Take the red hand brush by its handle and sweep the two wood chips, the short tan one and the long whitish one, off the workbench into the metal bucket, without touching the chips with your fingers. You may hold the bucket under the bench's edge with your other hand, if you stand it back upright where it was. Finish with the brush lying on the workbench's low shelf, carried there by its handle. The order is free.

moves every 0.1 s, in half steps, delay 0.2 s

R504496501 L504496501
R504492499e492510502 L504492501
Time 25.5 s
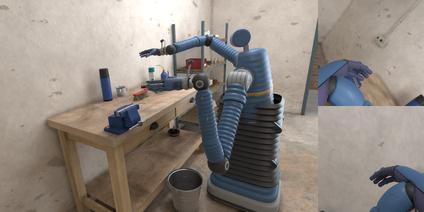C519 R464532684411526463459489590116t515473639i523611642m506611642r489611637e619512754 L495554514445506583583493555116t515527639i523389642m506389642r489389637e571670486

R504482499e488522509 L504484499e501494504
R504472501e487526514 L504474499e501484506
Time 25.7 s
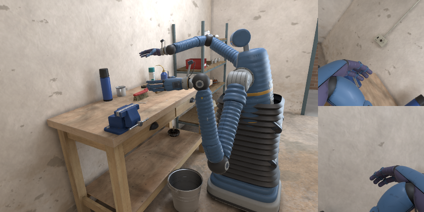C519 R464532684411526462459489590116t515473639i523611642m506611642r489611637e619512754 L495554514445506583583493555116t515527639i523389642m506389642r489389637e571670486

R506460500500500502500e488518511 L504464501500500502500e502474508
R506454500e487508507 L504456501e502466508
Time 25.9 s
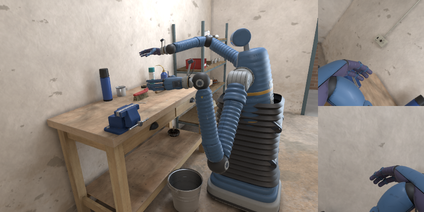C519 R464528684411527463459489590116t515473639i523611642m506611642r489611637e619514756 L495551514445506583583493555116t515527639i523389642m506389642r489389637e570668486

R506446499e489502505 L504448499e499458504
R504444499e488496503 L504444499e496452501
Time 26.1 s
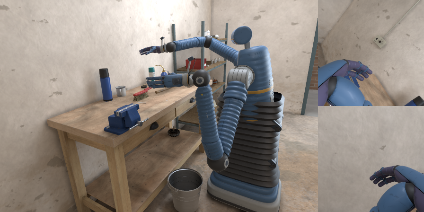C519 R464523684411526463459489590116t515473639i523611642m506611642r489611637e618515757 L495546514445505583583494555116t515527639i523389642m506389642r489389637e570664486

R502448501e490490501 L504448499e497454503
R502454501e491486498 L502452501e500460506
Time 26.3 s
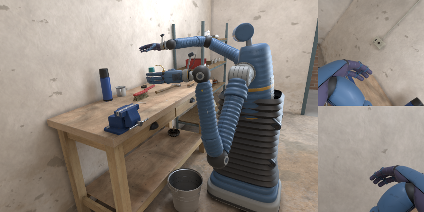C519 R465517683411526463459489590116t515473639i523611642m506611642r489611637e618514757 L496540513445505583583494555116t515527639i523389642m506389642r489389637e569658486

R502456501e493484498 L502454501e502462508
R502460501e493482496 L502458501e504464509
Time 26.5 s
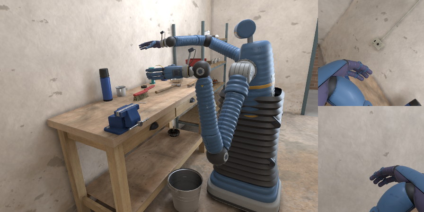C519 R464514684411526463459489590116t515473639i523611642m506611642r489611637e617512757 L495537513445505583583494555116t515527639i523389642m506389642r489389637e569654486

R502458501e493482496 L504456501e504464507
R504458501e493480496 L504456501e502462508
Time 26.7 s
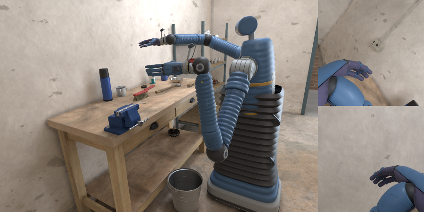C519 R464510684411526463459489590116t515473639i523611642m506611642r489611637e617510757 L495533514445505583583494555116t515527639i523389642m506389642r489389637e569649487

R504454501e493478496 L502454501e501460506
R502456501e493478496 L502456501e504462507
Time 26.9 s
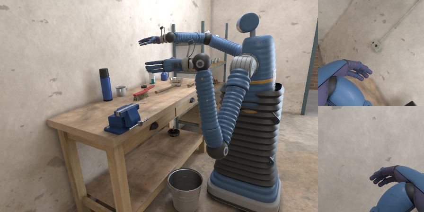C519 R464506684411526463459489590116t515473639i523611642m506611642r489611637e617507757 L496528514445505583583494555116t515527639i523389642m506389642r489389637e569645487

R502454501e493478496 L502454501e501460506
R502458501e493478496 L502456501e502462508
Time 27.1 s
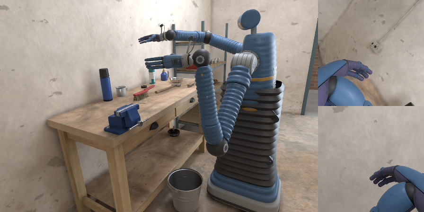C519 R464501684411526463459489590116t515473639i523611642m506611642r489611637e617504757 L495524514445505583583494555116t515527639i523389642m506389642r489389637e569641488

R502458501e493478496 L502458501e504462507
R502458501e493478496 L504456499e504462507
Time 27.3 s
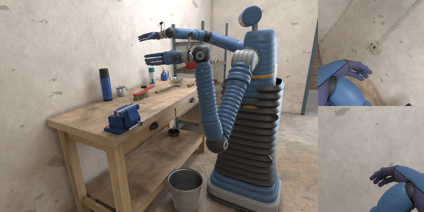C519 R464497684411526463459489590116t515473639i523611642m506611642r489611637e617502757 L495520514445505583583494555116t515527639i523389642m506389642r489389637e569636488

R504456501e493478496 L504454499e501460506
R504458501e493478496 L504456501e502462508
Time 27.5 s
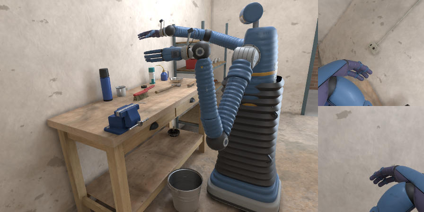C519 R464493684411526463459489590116t515473639i523611642m506611642r489611637e617499757 L495516514445505583583493555116t515527639i523389642m506389642r489389637e569632488

R502460501e491480496 L502458501e502462508
R502460501e491480496 L502458501e504462507
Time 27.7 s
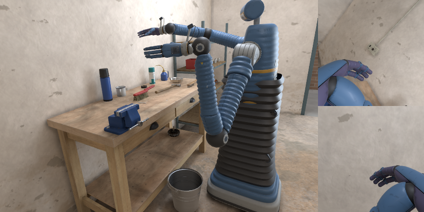C519 R464488684411526463459489590116t515473639i523611642m506611642r489611637e617496757 L495510514445505583583494555116t515527639i523389642m506389642r489389637e569628489

R502460501e491480496 L502456501e503462505
R504458501e491480496 L504456501e502462508
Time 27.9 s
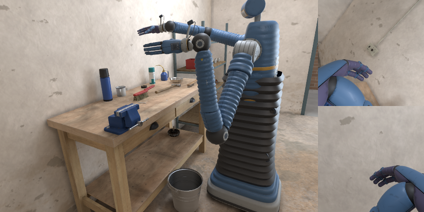C519 R464485684411526463459489590116t515473639i523611642m506611642r489611637e616494757 L495507514445505583583493555116t515527639i523389642m506389642r489389637e569624489

R504456501e491484496 L504456501e500460506
R502460501e489486497 L502458501e501464506
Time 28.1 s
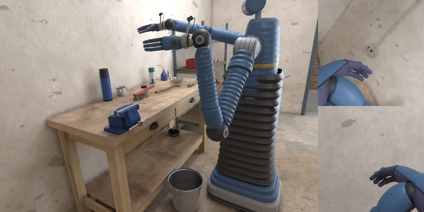C519 R464481684411526463459489590116t515473639i523611642m506611642r489611637e616491757 L495503514445505583583494555116t515527639i523389642m506389642r489389637e569619490

R502464501e489490497 L502462501e504466507
R502470501e489494497 L504468501500500498500e507470513
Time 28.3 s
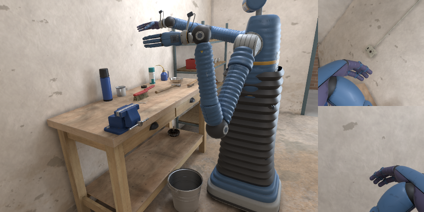C519 R464477684411526463459489590116t515473639i523611642m506611642r489611637e615490757 L495499514445505583583494555116t515527639i523389642m506389642r489389637e569615490

R504476501e489500497 L504476501e508478515
R504486501e489510497
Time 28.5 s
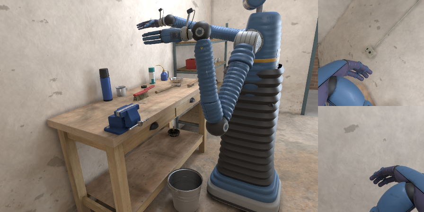C519 R464473684411526463459489590116t515473639i523611642m506611642r489611637e615489757 L495495514445506583583493555116t515527639i523389642m506389642r489389637e569612491

Re491516496
hold
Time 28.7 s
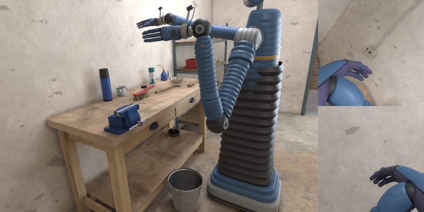C519 R464472684411526463459489590116t515473639i523611642m506611642r489611637e614489757 L495494514445506583583493555116t515527639i523389642m506389642r489389637e570610492

hold
hold
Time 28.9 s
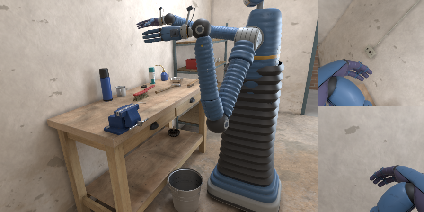C519 R464473684411526463459489590116t515473639i523611642m506611642r489611637e614490757 L495495514445506583583493555116t515527639i523389642m506389642r489389637e570611492

L504492501
E502504
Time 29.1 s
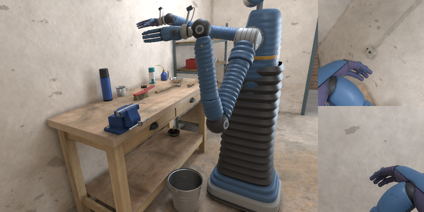C519 R464473684411526463459489590116t515473639i523611642m506611642r489611637e614490757 L495495514445506583583493555116t515527639i523389642m506389642r489389637e569610492

E513523
E528549
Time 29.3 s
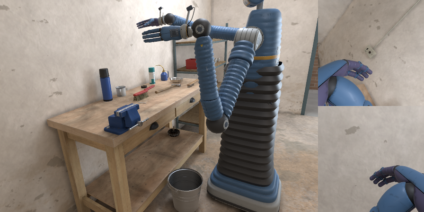C519 R464473684411526463459489590116t515473639i523611642m506611642r489611637e614490757 L495495514445506583583493555116t515527639i523389642m506389642r489389637e569610491

E540569
E540569
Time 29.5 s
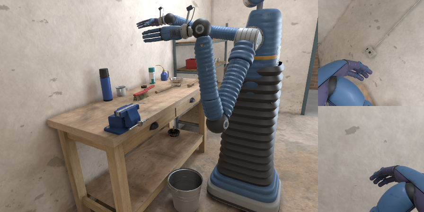C519 R464473684411526463459489590116t515473639i523611642m506611642r489611637e614490757 L495495514445506583583493555116t515527639i523389642m506389642r489389637e569610491

E528548
hold
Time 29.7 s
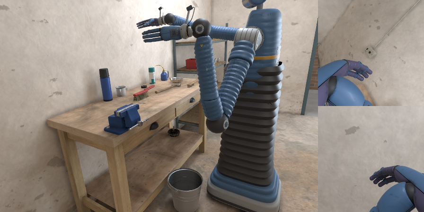C519 R464473684411526463459489590116t515473639i523611642m506611642r489611637e614490757 L495495514445506583583493555116t515527639i523389642m506389642r489389637e569610491

hold
hold
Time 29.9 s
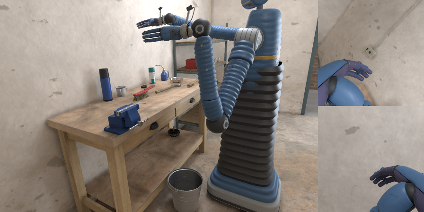C519 R464472684411526463459489590116t515473639i523611642m506611642r489611637e614490757 L495495514445506583583493555116t515527639i523389642m506389642r489389637e569610491

hold
hold
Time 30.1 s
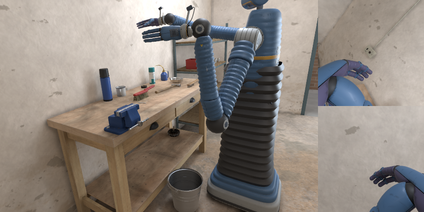C519 R464472684411526463459489590116t515473639i523611642m506611642r489611637e614490757 L495495514445506583583493555116t515527639i523389642m506389642r489389637e569610491

hold
L499512520494502502500r500501500
L494530540488504505500t500499501i500502500m500502500r500502500
R504496502 L487548563480508505500t500497501m500501500
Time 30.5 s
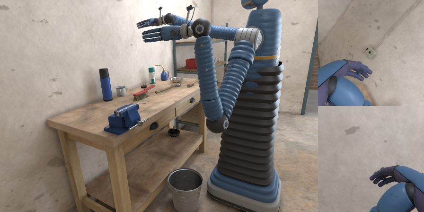C519 R464472684411526463459489590116t515473639i523611642m506611642r489611637e614490757 L494497516446508584584495555116t515527639i523389642m506389642r489389637e570611492

L482560577476510507500t500490504i500507501m500504500r500503500
L481566585474510507500t500498501i500502500m500503500
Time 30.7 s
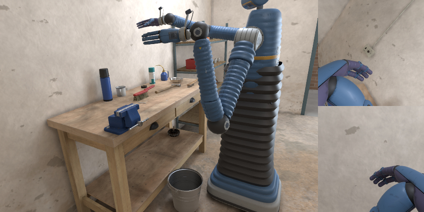C519 R464472684411526463459489590116t515473639i523611642m506611642r489611637e614490757 L493501521447511584585499553116t515526639i523391642m506390642r489390637e573614494

L481568585476510507500t500499500m500501500
L481568585474510507500t500501500m500501500r500502500
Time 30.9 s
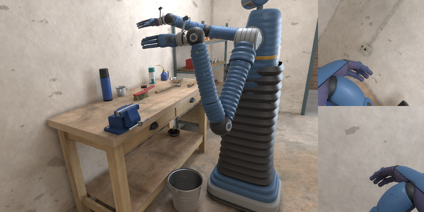C519 R464473684411526463459489590116t515473639i523611642m506611642r489611637e614490757 L491509530450518585587506550112t515520641i523394643m506393642r490392637e578618497

L483568587474510507500i500501500m500502500
L483568587474510505500t500498501i500501500m500501500r500503500
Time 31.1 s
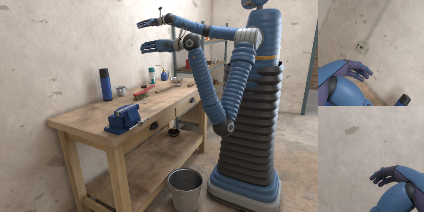C519 R464472684411526463459489590116t515473639i523611642m506611642r489611637e614490757 L488519541453526584588515544114t515522641i523393642m506393642r490393637e582621500

L481568587474510505500t500492502i500503500m500501500r500503500
L483566589474510507500t500499500m500503500
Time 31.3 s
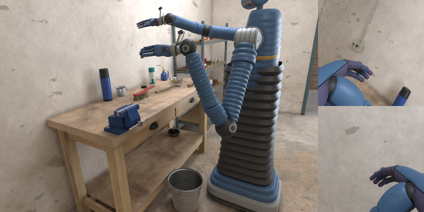C519 R464472684411526463459489590116t515473639i523611642m506611642r489611637e614490757 L486527550456533583590520540111t515520641i523394642m506394642r490395637e586623501

L485564591472512508500t500498500m500502500r500503500
L485560593472512508500t500488503i500509501m500506500
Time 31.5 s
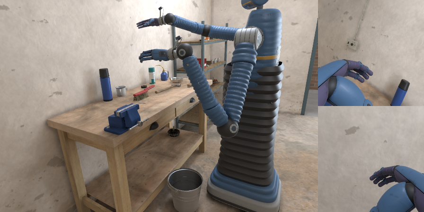C519 R464472684411526463459489590116t515473639i523611642m506611642r489611637e614490757 L484533557457538582590525536106t515516642i523396642m506395642r490396637e588624502

L487558595472512507500t500499499i500503500m500502500r500503500
L489556599470512508500t500501500
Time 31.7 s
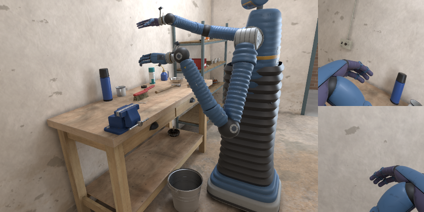C519 R464472684411526463459489590116t515473639i523611642m506611642r489611637e614490757 L482540567460545580591530529102t515514643i523398643m506397642r490398637e589625502

L491552601468512508500t500496500i500503500m500503500r500503500
L494548604468512510500t500500499i500503500m500504500
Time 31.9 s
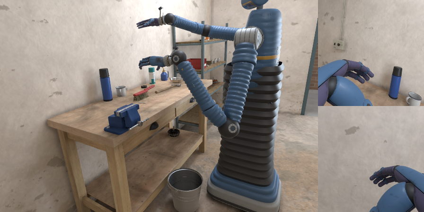C519 R464472684411526463459489590116t515473639i523611642m506611642r489611637e614490757 L481548580462554575591537519101t515515642i523400642m506399642r490400637e588625503

L496544606468512510500t500500498i500501500m500501500
L498540608468512508500i500501500m500503500r500503500
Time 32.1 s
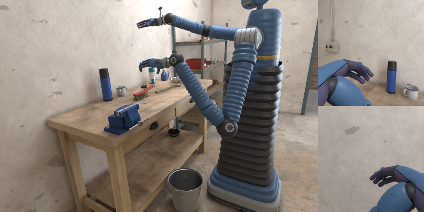C519 R464472684411526463459489590116t515473639i523611642m506611642r489611637e614490757 L480554591463561570590542511094t515511642i523403643m506402642r490401637e585624503

L500538610468514508500t500498501i500503500r500504500
L502534612466514510500t500487502i500510500m500507500
